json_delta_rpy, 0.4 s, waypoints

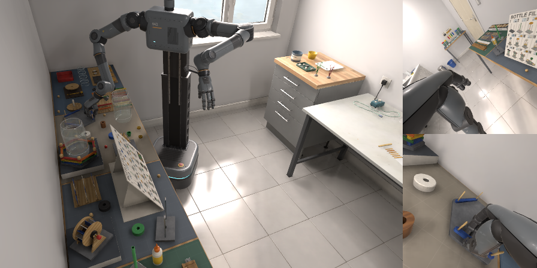R 428 -431 28, 1 -1 -100, 60 -80 1, 4, tips 17 37 123, 24 57 125, 6 57 124, -14 43 57. L 544 341 343, 0 1 -100, -87 -50 0, 96, tips 17 13 122, 29 -106 123, 6 -107 125, -18 -107 121. Base. Camera 1862 572 1143, -78 -14 -61, -21 98 6

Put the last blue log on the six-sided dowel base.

{"right": {"position": {"x": 0.0, "y": -0.1, "z": -0.5}, "rotation": {"roll": 0.0, "pitch": 0.0, "yaw": 0.1}, "grip": 0.07, "thumb": {"thumb_x": 0.0, "thumb_y": -1.0, "thumb_z": 0.0}, "index": {"index_x": 0.0, "index_y": 1.6, "index_z": 0.1}, "middle": {"middle_x": 0.0, "middle_y": 1.7, "middle_z": 0.4}, "ring": {"ring_x": 0.1, "ring_y": -0.4, "ring_z": 0.0}}, "left": {"position": {"x": 0.2, "y": -0.1, "z": -0.1}}}
